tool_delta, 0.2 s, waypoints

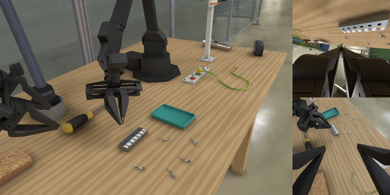R -189 225 350, 57 73 38, 50 6 -86, 66. L -81 335 492, 23 50 -83, 93 15 34, 4. Camera 408, -2 49 87, 100 5 0

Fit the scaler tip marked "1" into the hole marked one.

R500500500 L513500508500501516497
